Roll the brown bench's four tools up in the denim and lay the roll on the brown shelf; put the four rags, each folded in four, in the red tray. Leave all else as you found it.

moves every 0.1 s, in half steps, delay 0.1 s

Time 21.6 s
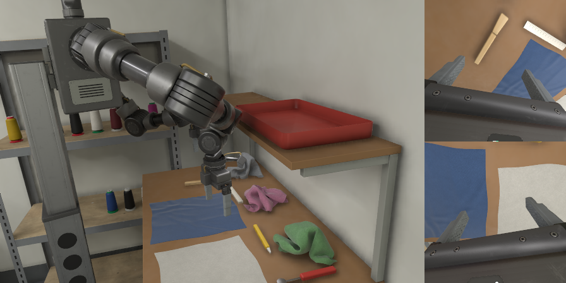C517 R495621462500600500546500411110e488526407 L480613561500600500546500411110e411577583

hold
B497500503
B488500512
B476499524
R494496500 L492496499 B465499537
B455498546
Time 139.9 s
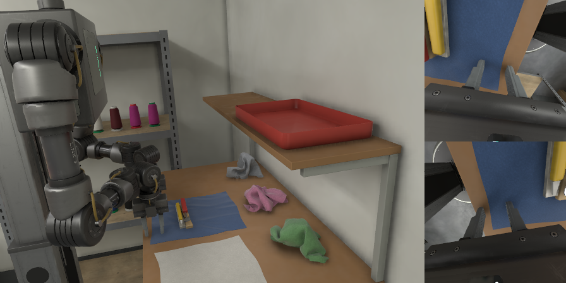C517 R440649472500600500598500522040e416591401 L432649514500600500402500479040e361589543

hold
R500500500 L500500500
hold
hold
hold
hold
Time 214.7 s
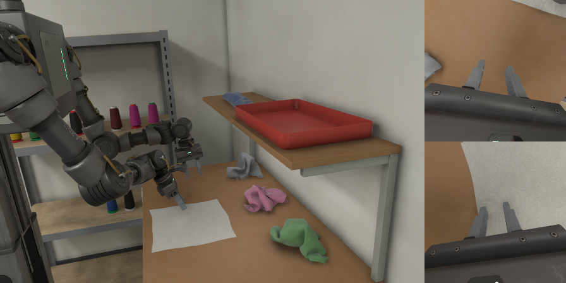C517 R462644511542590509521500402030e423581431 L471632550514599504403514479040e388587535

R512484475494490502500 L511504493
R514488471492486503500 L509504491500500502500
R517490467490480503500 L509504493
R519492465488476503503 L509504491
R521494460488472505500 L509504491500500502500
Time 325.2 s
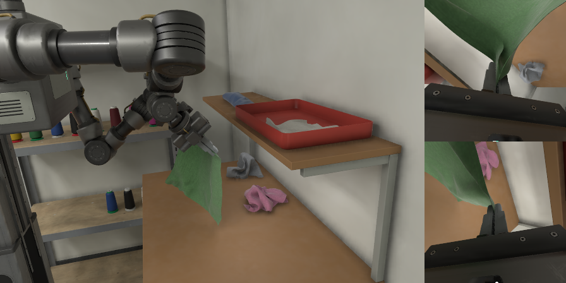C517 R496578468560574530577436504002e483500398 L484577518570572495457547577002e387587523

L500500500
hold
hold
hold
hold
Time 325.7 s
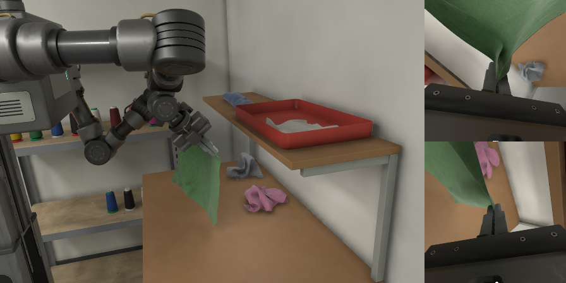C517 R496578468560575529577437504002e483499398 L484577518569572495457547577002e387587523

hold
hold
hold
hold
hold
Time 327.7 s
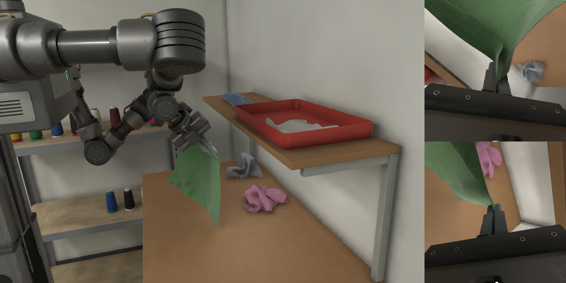C517 R494578467557577529580440505002e483499398 L483577518569572495457547577002e387587523

R444502492492494527500 L461504491500502506500
R438502491492492531500 L457504491e470506494
R440502491492494531500 L458506493500500504500e469508512
R440502491491494533500 L458508493500502506500e470508504
R440502491491494533500 L459506491500502506500e473506492
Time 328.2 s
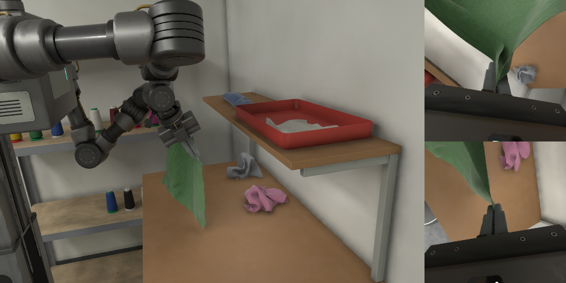C517 R480579465534590526592462512002e483495397 L473579516567574494456546577002e380589520

R441502489492494531500 L459506491500502506500e473504488
R441502489492494531500 L459504491500502506500e471504488
R441500489492494531500 L459504491498502506500e471502488
R440500491491494533500 L459504491498500506500e471502490
R440500491491494533500 L458506493500500506500
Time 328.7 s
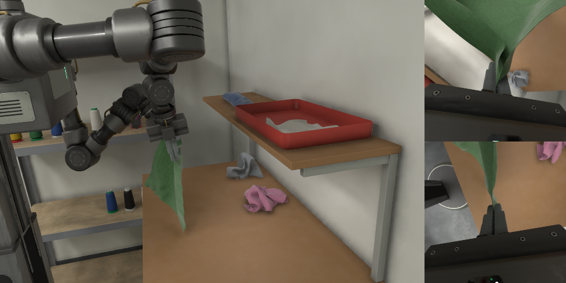C517 R464579463506598520598490519002e483494396 L462580513563577492455545577002e372590517

R442500492492494531500 L458506493500502506500
R454500492494494526500 L466506493
R466500493497496518500 L476504494500500504500
R482500495497498510500
R494500500500500504500 L498500500
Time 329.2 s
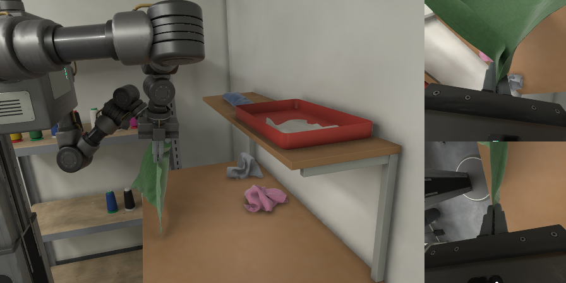C517 R452579461483598514596513524002e483495396 L454581512560580491454543577002e365590516

hold
hold
hold
hold
hold
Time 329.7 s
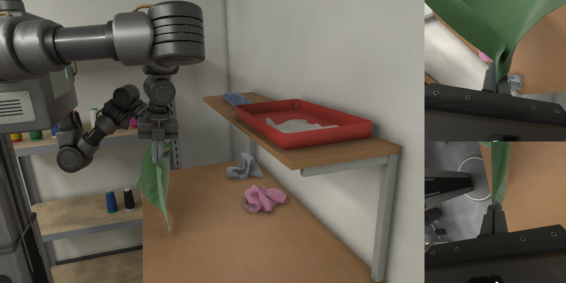C517 R452579461483597514596514523002e483496396 L454581512559580491454543577002e365590516

hold
hold
hold
hold
hold
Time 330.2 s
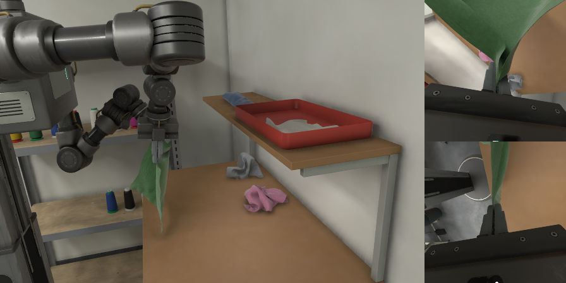C517 R452579461483597514596514523002e483496396 L454581512559580491454543577002e365590516

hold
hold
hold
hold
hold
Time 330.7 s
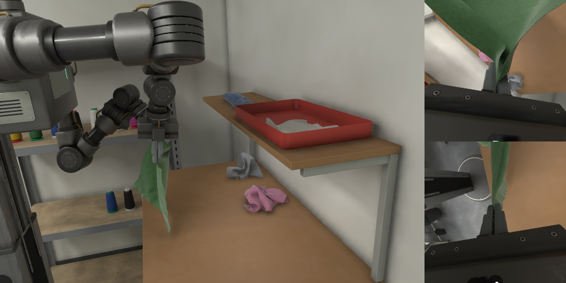C517 R452579461483597514596514523002e483496396 L454581512559580491454543577002e365590516

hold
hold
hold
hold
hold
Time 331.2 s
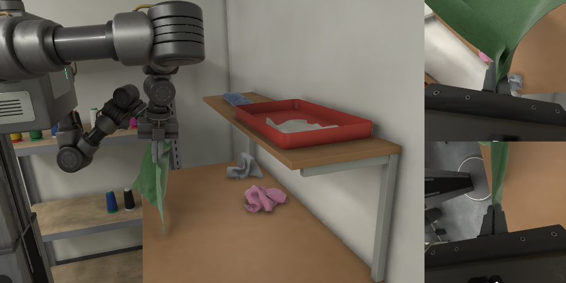C517 R452579461483597514596514523002e483496396 L454581512559580491454543577002e365590516

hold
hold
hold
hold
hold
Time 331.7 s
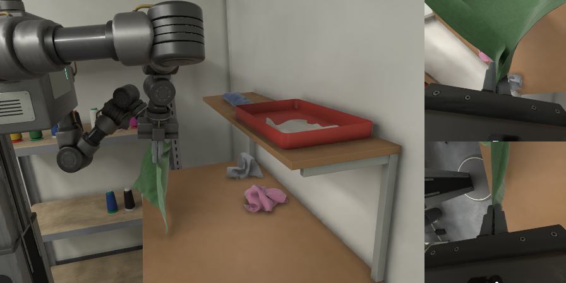C517 R452579461483597514596514523002e483496396 L454581512559580491454543577002e365590516

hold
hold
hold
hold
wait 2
R492514497498500500500 L496512500502502502500
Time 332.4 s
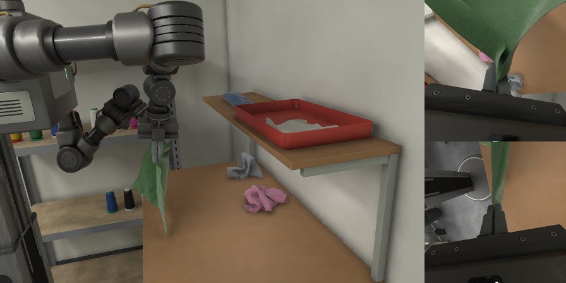C517 R452579461483597514596514523002e483496396 L454581512559580491454543577002e365590516

R486532497496500500500 L492528497504504504500
R492548497496500498500e501530518 L494542500506506506500
R506556500496500494500e499534514 L500550502505508508500e485502507
R530558502499500490500e500532506 L512554503505508508500
R548556502501502486500 L520554504505508508500
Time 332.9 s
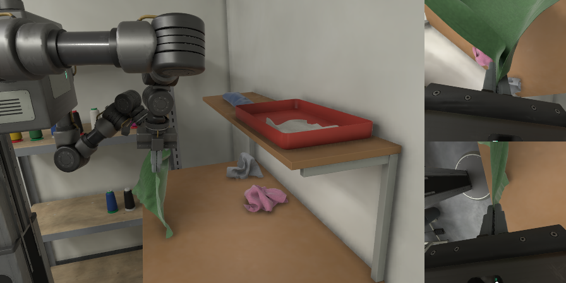C517 R451587460484598512596513523002e483501399 L453587511556582491455539580002e361591518

R558554504501502484500 L528550506505508508500
R556552506499502484500 L530550506505508508500
R554550508499502484500 L533548509508508507500
R553548510499502482500 L535548511507508509500
R555548512499502482500 L537548511507508509500
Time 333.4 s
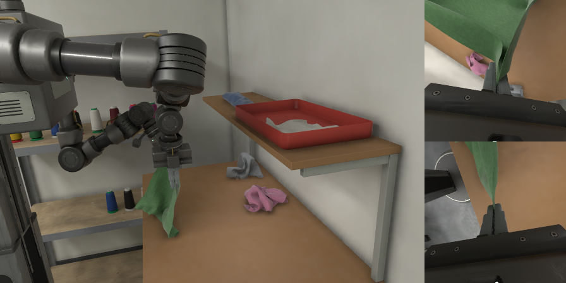C517 R464603462497599511598500522002e482510400 L460603513548587492459531586002e365591520

R555548510497502482500 L540548507505508508500
R556548508499502482500 L541548509507508509500
R553548510499502484500 L542546507507508509500
R553548510499502484500e494524522 L541548511507508509500
R551548512499502482500 L541548511505508508500
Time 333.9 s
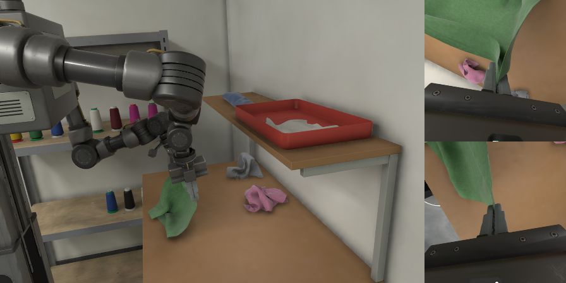C517 R479616464512599510597486520002e481518405 L471615515541591494463522590002e376590525

R553550512499500482500 L543550511507508509500
R551548510501500484500 L543548509508510507500
R542538507501500486500 L535538509506508506500
R528526506501500490500 L524526504504506504500
R514512503 L512510501
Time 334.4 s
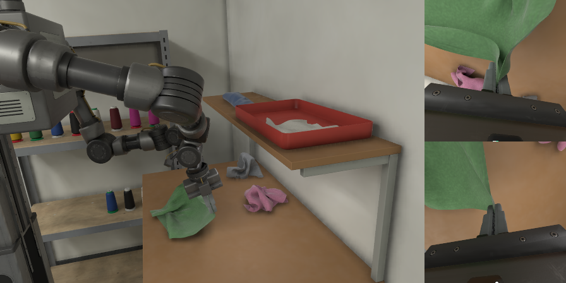C517 R491627467524597509595474520002e479525410 L481627518534594496468515594002e388587531

L502502502
hold
hold
hold
R506506500500502498500 L506508500502502504500
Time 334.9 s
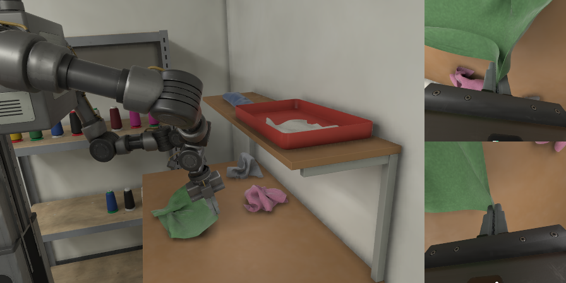C517 R493630467527596509594471520002e478527410 L483629518533594497470514594002e389587531

R514514503500502496500 L512518503504504506500
R518524505500500496500 L518528503503504510500
R522530506500500494500 L522536506505506510500
R522536506498500494500 L522540504507506511500
R522538504498500494500 L520540504507506511500
